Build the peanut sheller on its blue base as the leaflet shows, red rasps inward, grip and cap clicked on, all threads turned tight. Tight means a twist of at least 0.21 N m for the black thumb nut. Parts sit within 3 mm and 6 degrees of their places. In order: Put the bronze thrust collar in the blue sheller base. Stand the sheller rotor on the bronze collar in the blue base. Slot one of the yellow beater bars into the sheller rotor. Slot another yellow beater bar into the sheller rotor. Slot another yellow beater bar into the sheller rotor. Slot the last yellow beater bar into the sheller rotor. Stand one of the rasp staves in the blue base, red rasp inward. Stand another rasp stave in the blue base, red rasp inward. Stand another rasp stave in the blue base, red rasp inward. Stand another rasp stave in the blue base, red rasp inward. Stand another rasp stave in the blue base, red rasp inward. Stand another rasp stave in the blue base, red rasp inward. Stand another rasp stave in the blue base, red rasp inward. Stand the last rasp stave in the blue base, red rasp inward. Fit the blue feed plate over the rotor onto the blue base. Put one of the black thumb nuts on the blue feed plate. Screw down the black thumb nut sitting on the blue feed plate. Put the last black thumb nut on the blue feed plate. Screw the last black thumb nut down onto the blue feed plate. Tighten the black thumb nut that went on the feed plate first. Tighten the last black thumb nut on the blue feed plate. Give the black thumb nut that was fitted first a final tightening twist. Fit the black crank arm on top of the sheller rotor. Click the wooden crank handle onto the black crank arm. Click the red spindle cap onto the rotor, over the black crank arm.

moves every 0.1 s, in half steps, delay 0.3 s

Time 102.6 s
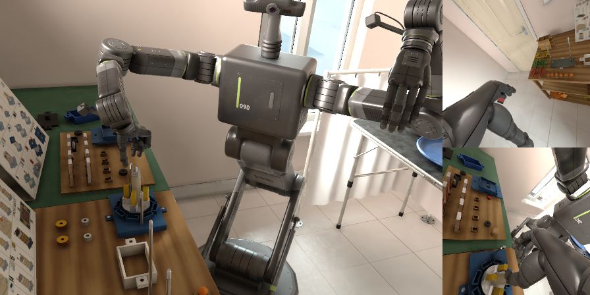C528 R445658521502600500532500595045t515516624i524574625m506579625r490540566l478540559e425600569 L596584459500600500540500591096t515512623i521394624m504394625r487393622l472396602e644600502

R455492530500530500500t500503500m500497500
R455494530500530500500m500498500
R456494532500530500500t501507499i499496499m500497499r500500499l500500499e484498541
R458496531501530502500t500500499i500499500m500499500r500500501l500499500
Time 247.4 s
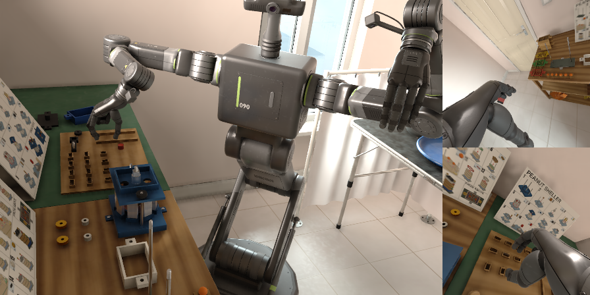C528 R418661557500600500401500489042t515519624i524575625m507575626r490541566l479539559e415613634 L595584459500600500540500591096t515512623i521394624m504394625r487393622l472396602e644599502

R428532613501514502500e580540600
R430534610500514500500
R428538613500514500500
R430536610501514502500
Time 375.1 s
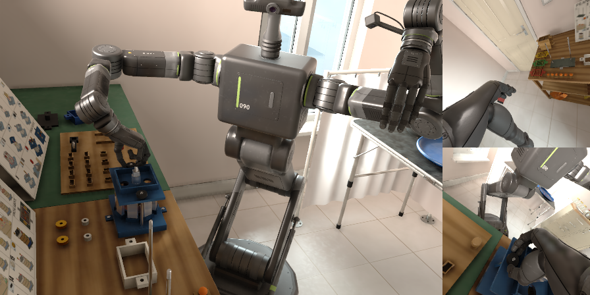C528 R444670530500600500593500536027t515527623i523569625m506568625r490540565l479539558e414612593 L595584459500600500540500591096t515512623i521394624m504394625r487393622l472396602e644600502

R470500531i500501500
R463498498t500505500
R483498463t500502500e508494461
R511498450e512490454
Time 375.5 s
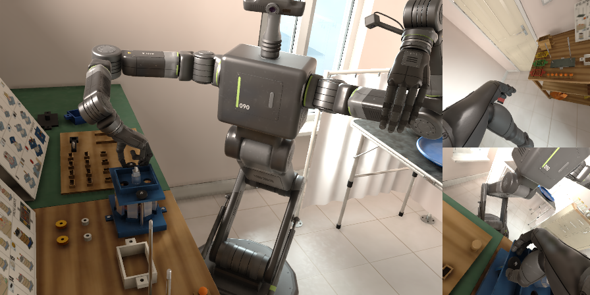C528 R445670534500600500593500536035t514520625i523569626m506570626r490540566l479539559e413613596 L595585459500600500540500591096t515512623i521394624m504394625r487393622l472396602e644600502

R531500466m499496499
R537500498m499494499
R516500535m500498499
R489498554
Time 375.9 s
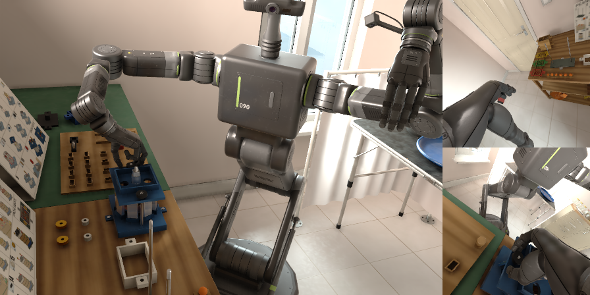C528 R442670530500600500593500537034t514524625i524571626m507574626r490540566l479539560e414612592 L595584459500600500540500591096t515512623i521394624m504394625r487393622l472396602e644600502

R468500536t504504500m500501500
R465500501t505505499
R483498463
R511498452t501500500
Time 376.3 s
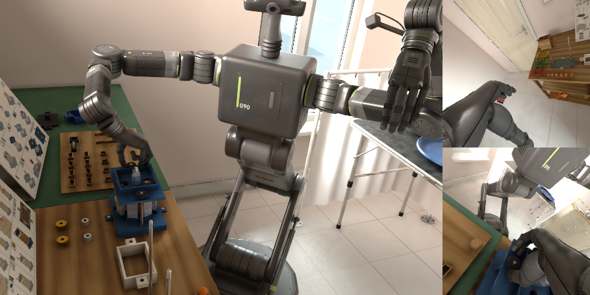C528 R445670533500600500593500537035t511520625i523570625m506569625r490540566l479539560e413612596 L596585458500600500540500592096t515512623i521394624m504394625r487393622l472396602e644599502

R531500466t500499500
R537500498m499494499e500494500
R518500534t499500500e492494532
R489498554m500499500e488498553
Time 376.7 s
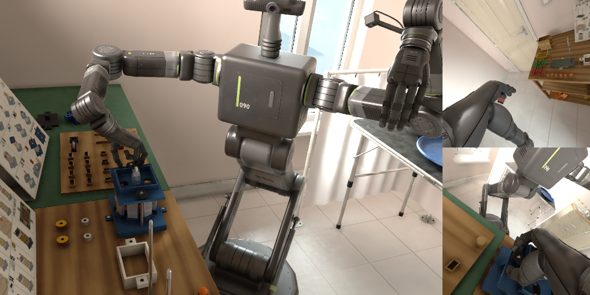C528 R442670530500600500593500537033t516525624i524571626m507574626r490540566l479539560e414613592 L595584459500600500540500591096t515512623i521394624m504394625r487393622l472396602e644599502

R468498536t503504500m500501500e493498536
R462498500t504506500
R483500463t501502500
R509500453
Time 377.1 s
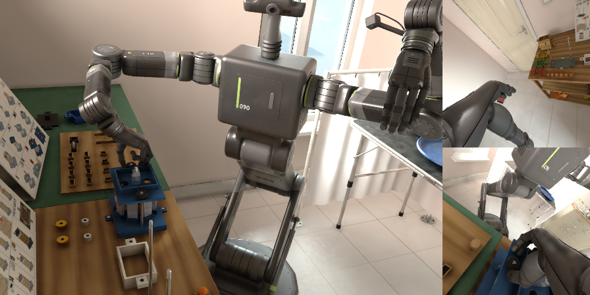C528 R445671533500600500593500536035t512519625i523569625m506569625r490540566l479539560e413612596 L596585458500600500540500592096t515512623i521394624m504394625r487393622l472396602e644600502

R519500470t500499500
R517500501m499494499
R509500514i499497499
Rm500499500
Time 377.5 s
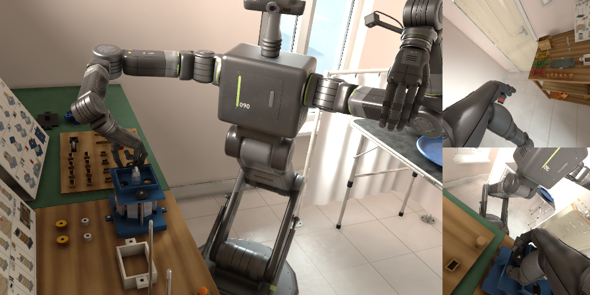C528 R442670530500600500593500537033t515525624i524571626m507575626r490540566l479539560e414612592 L596584459500600500540500591096t515512623i521394624m504394625r487393622l472396602e644599502

Ri500499500m500501500
hold
Ri501500500
Ri500501500
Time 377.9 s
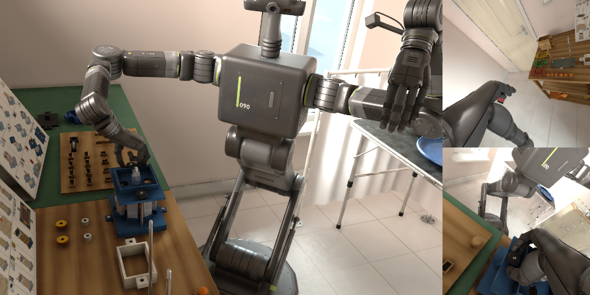C528 R444671530500600500593500536031t515524624i523569625m506569625r490540566l479539560e414612592 L596584459500600500540500591096t515512623i521394624m504394625r487393622l472396602e644599502

Rt500498500i500503500m500502500
hold
R501498502500494500500
R501498502500468500500t500498500
R501498502500438500500e514494453
R500498500500422500500
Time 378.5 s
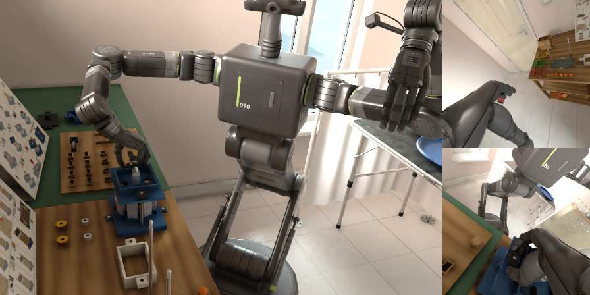C528 R444671530500600500593500536034t515523624i524571625m506571625r490540566l479539560e414612593 L596584459500600500540500591096t515512623i521394624m504394625r487393622l472396602e644599502

R500498500500424500500
R501498502500450500500t500501500
hold
hold
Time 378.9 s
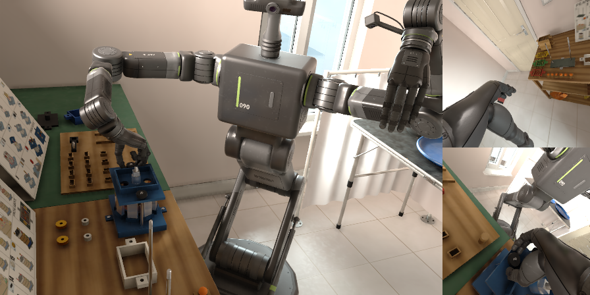C528 R444671530500600499575500566036t515521624i524572625m506572625r490540566l479539560e416612585 L595584459500600500540500591096t515512623i521394624m504394625r487393622l472396602e644600502

Rt499503500i500497500m500497500
R500498500500500500500t500505500i500495500m500495500
hold
R501498502t500504500i500495500m500495500
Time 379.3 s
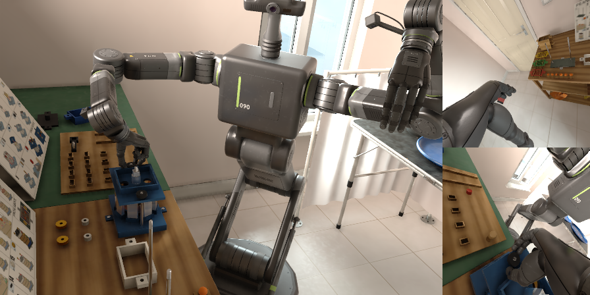C528 R444670530500600499558500581035t515522624i524572625m506572625r490540566l479539560e418612581 L596584459500600500540500591096t515512623i521394624m504394625r487393622l472396602e644599502

Rt500504500i500495500m500495500
Rt500499500i500500499m500495500
Rt500506499i500497499m500498499
Rt502519494i499491497m500493496r500500497l500500498
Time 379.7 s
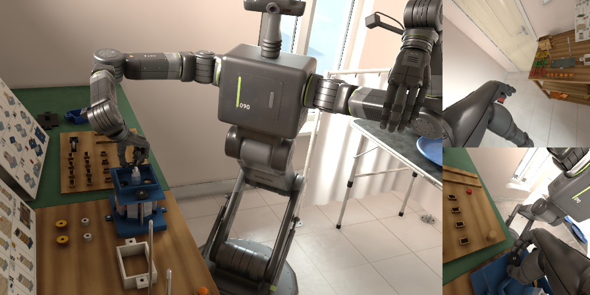C528 R445670530500600500558500581025t515527625i524566626m506566626r490540566l479539560e418612581 L596584459500600500540500591096t515512623i521394624m504394625r487393622l472396602e644600502

Rt502526491i498488497m500490495l501500497
Rt502524492r500500497
R501498504500504500500i498488497m500489496r500500497l501501497
R501498504500528500500t502524492r500500497e494494515
R499498503500554500500t503525491i498487496l500500498
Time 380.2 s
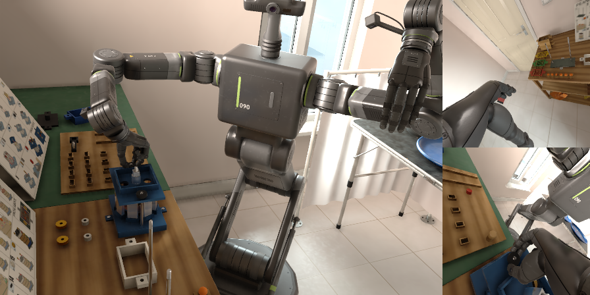C528 R444671530500600499558500581021t515529624i524565625m506565625r490540564l479539557e418612581 L596584459500600500540500591096t515512623i521394624m504394625r487393622l472396602e644600502

R499498503500570500500t504527490m499488495r500500497l500500498
R501498502498574501500t507530488i497486495m499487494l500500498
R501498502497574499500t510532487i497485495m499485493r500501497l500501498
R501498502499568498500t512531487l500501498e486498560
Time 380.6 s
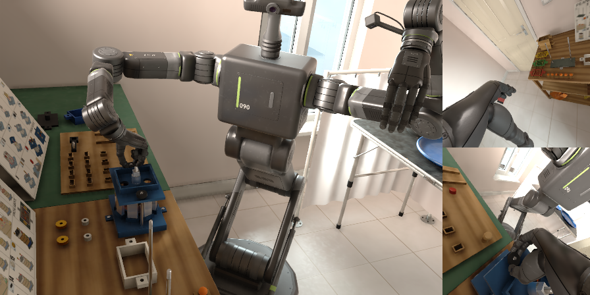C528 R444671530500600500576500565020t511529624i524564625m506564625r490540561l479540555e417611584 L596584459500600500540500591096t515512623i521394624m504394625r487393622l472396602e644600502

R501498502499546498500t515531487r500501498
Rt517531487r500501498
hold
Rt518532487r499501499l500501499
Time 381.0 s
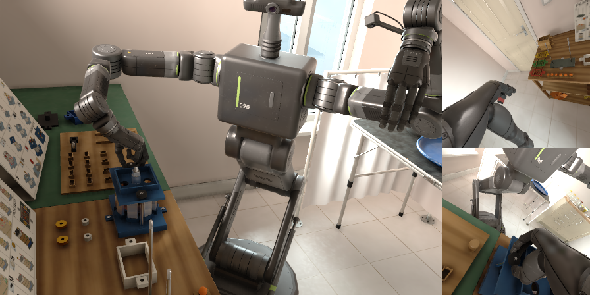C528 R444671530500600500598500522018t506530623i524562625m506564625r490541558l479541552e413613595 L595584459500600500540500591096t515512623i521394624m504394625r487393622l472396602e644600502

hold
Rt510517495i499493498m499492497r500501500
Rt499500500i500499500m500499500r501500500l500499501
Rt500499500i500501500m500501500
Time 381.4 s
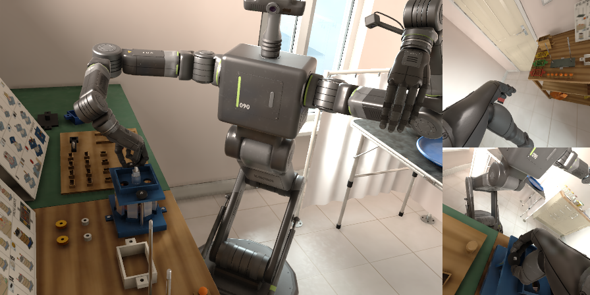C528 R444671530500600500598500519018t507530623i524563625m506564625r490542556l478541551e413612597 L595584459500600500540500591096t515512623i521394624m504394625r487393622l472396602e644599502

Rt500499500i499502500m500502500
R500498500t501499500i499502500m500502500
Rt501498500i500503500m500503500
Rt504492500i500508500m500506500r499500503l501499502
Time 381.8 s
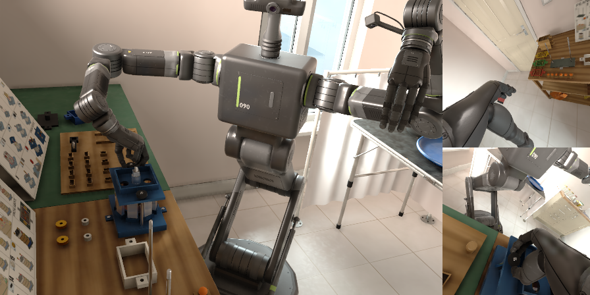C528 R444671530500600500598500518022t506528623i524564625m506566625r491542556l478541552e413612597 L596584459500600500540500591096t515512623i521394624m504394625r487393622l472396602e644599502

Rt507493501i500508500m500504500r499499504l501499504
Rt507496501i500504500m500503500r499499507l500499503
Rl500500502
Rr500499504l500500503
Rt502501500r500500502
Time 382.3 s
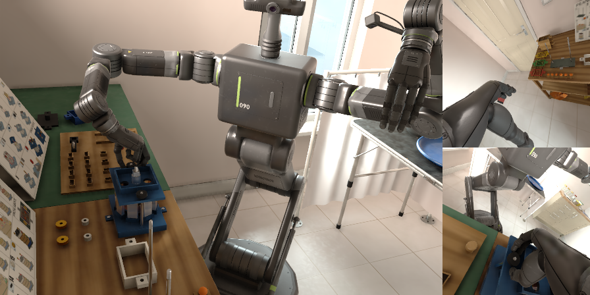C528 R444671530500600500598500518034t510522624i524571625m506571625r490541559l479540554e413612597 L595584459500600500540500591096t515512623i521394624m504394625r487393622l472396602e644599502

R501498502500478500500r500500502
R501498502501436502500r500500502l500500502
R501500502501404502500e521494423
R500500500500392500500l501500501
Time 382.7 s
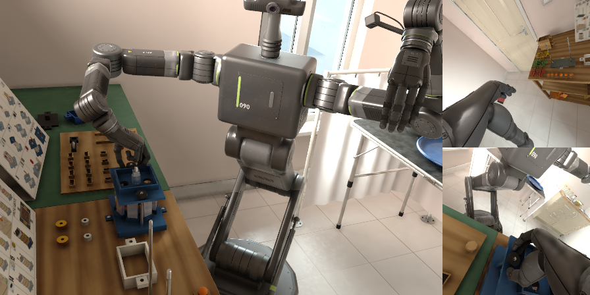C528 R444671530500600500598500518036t514521624i524572625m506572625r490540564l478539557e413612597 L596584459500600500540500591096t515512623i521394624m504394625r487393622l472396602e644599502

R500498500500414500500
R501498502500454500500
hold
hold
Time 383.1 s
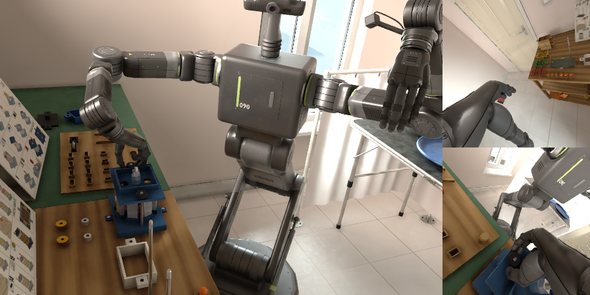C528 R444671530500600499573500568035t515522624i524572625m506572625r490540566l478539559e416612585 L595584459500600500540500591096t515512623i521394624m504394625r487393622l472396602e644599502

Rt499504500i500496500m500495500
hold
Rt500504500i500496500
Rt500504500i500496500m500495500
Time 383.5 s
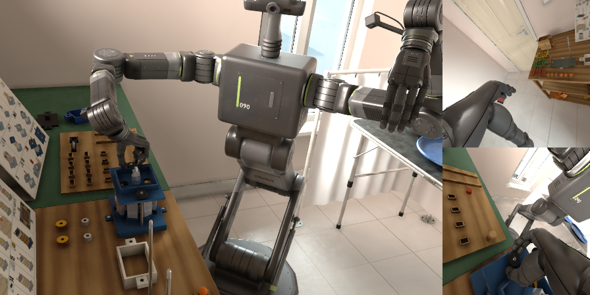C528 R445670530500600499558501581035t516522624i524572625m506572625r490540566l479539559e418612581 L596584459500600500540500591096t515512623i521394624m504394625r487393622l472396602e644599502

Rt500504500i500496500m500495500
Rt500499500i500496500
Ri500498500m500501500
Rt501513497i499496499m500494498r500500499l500500499
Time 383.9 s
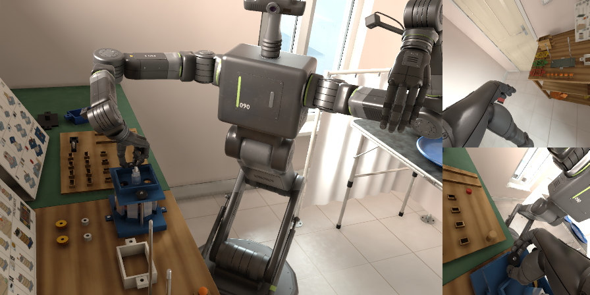C528 R444671530500600499558500581026t515526624i524567625m506566625r490540566l479539559e418612581 L596584459500600500540500591096t515512623i521394624m504394625r487393622l472396602e644599502

Rt502527491i498490497m500489495r500500497l500500497
Rt502527491i498489496m499487494
R501498502500508500500t502523492m499488495r500500497
R501498502500520500500i499489497m499487495r500500497l501501498
R501498502500532500500t502524492i498488497l501501498
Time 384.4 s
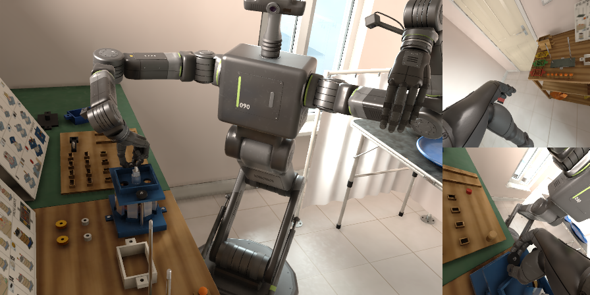C528 R444671530500600499558500581021t516528624i524564625m507565625r490540564l479540557e418612581 L596584459500600500540500591096t515512623i521394624m504394625r487393622l472396602e644599502

R501498502500536500500t503528490i498487496m500485494r500500497l501501498
R501498502500538500500t505531488i497486495m500483493r500500497l500500498e491496524
R503498501500536500500t507532487m499482492l500500498
R502498499498536501500m499482492r500501497l500500498
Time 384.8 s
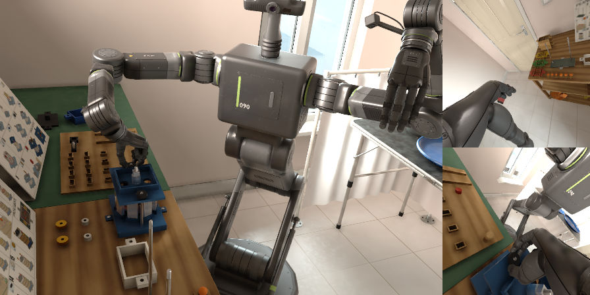C528 R444671530500600500570500571021t513528624i524563625m506565625r490540561l479540555e417612583 L595584459500600500540500591096t515512623i521394624m504394625r487393622l472396602e644599502

R502498499498536501500t511533487l500501498
R502498499498538501500
R502498499500538500500
R501498497499538498500t515532487i497487495r500501499
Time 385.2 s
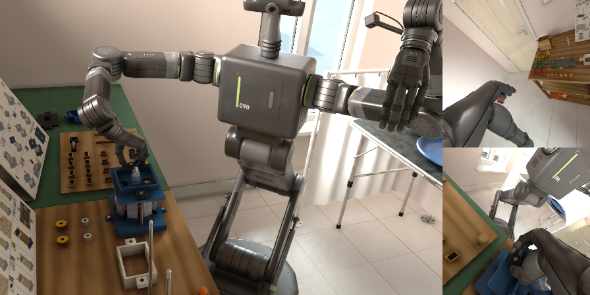C528 R444671531500600500586500552019t509529623i524562625m506565625r490540558l479541552e415612588 L595584459500600500540500591096t515512623i521394624m504394625r487393622l472396602e644600502

R500498500500538500500
R501498502498530501500t516532487i497485495e494496527
R499498503498516501500t517532487i497485494r499501499
hold
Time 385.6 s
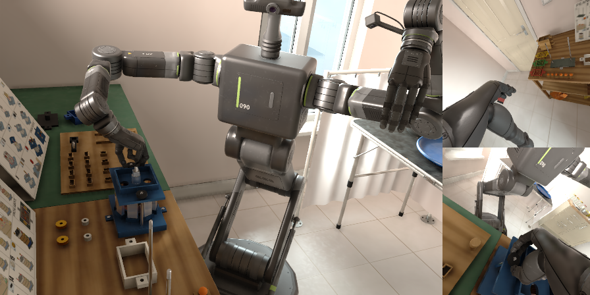C528 R445671530500600500596500528018t508530623i524563625m507563625r490541557l478541551e414613594 L596584459500600500540500592096t515512623i521394624m504394625r487393622l472396602e644600502

Rt519532486r500501499
R499498503500502500500
Rt514525491i498488496m499488494r500501500
Rt505508498i499496499m499496498r499500500
Rt499499500i499500500m500501500
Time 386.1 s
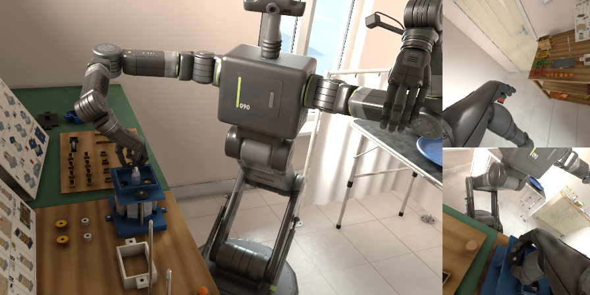C528 R445671530500600500598500519018t508530623i524563625m507563625r490542556l478541551e413612597 L596584459500600500540500592096t515512623i521394624m504394625r487393622l472396602e644600502

Rt500499500i500501500m500501500
Rt501498500i500502500m500501500
Rt501498500i500502500m500502500
Rt502494500i500506500m500505500r500499501l500499501
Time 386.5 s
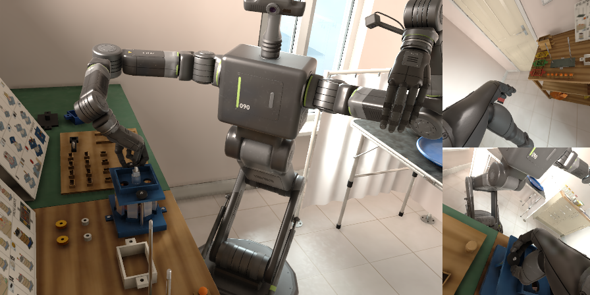C528 R445671530500600500598500519020t507529623i524564625m506564625r489543556l478541551e413612597 L596584459500600500540500591096t515512623i521394624m504394625r487393622l472396602e644600502

R501498502t505492501i500508500m500509500r500500503l500499504
Rt506494501r501499504l500499503
Rt505497501m500504500r501499507l501499506
Rt503500500i499500500l501499504
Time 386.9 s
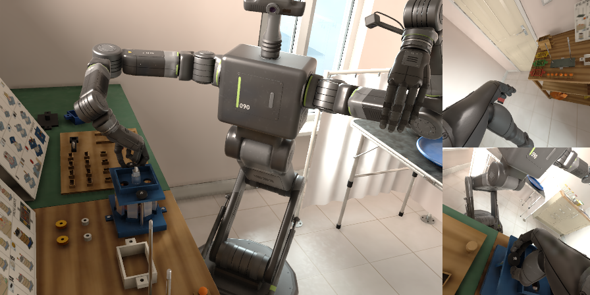C528 R444671530500600500598500518026t507526623i524567625m507567625r489542556l478541551e413612597 L595584459500600500540500591096t515512623i521394624m504394625r487393622l472396602e644600502

Rm500499500r500499505l501499504
Rt502501500i500499500
hold
Rr500500501l500500501
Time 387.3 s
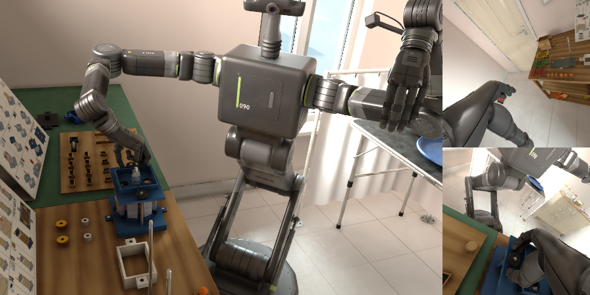C528 R444671530500600500598500518039t513520624i524573625m507574625r490541563l478540557e413612597 L595584459500600500540500591096t515512623i521394624m504394625r487393622l472396602e644600502

hold
R501492502
R501466502500502500500
R501434497500510500500
R506420485500538500500
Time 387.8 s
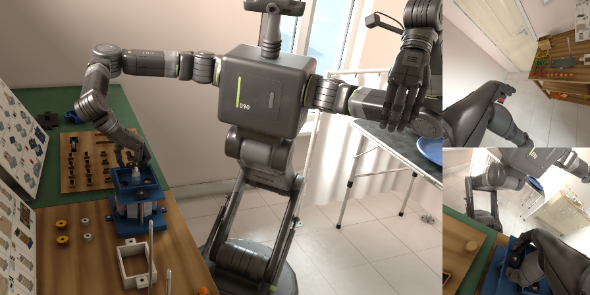C528 R444671530500600500598500518037t515521624i524572625m507573625r490540566l479539560e413612597 L595584459500600500540500591096t515512623i521394624m504394625r487393622l472396602e644600502

R511424471500570500500t500499500i500501500e497472535
R516446465500590500500e496478539
R516466461500596500500e496486544
R516486461500598500500e498492539
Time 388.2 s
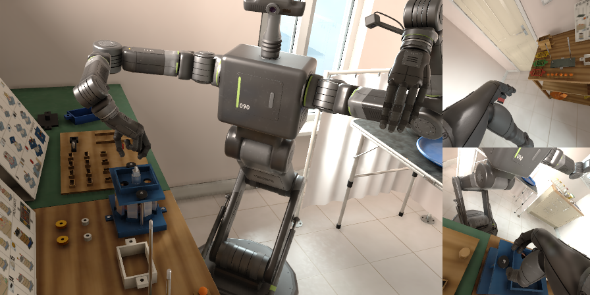C528 R445658528500600500600500501037t515521624i524572625m507573625r490540566l479539560e413610599 L596584459500600500540500591096t515512623i521394624m504394625r487393622l472396602e644600502

R516492459498598501500e499488530
R516498461498594501500e501484516
R515500463497590499500e503478503
R516502465497586499500
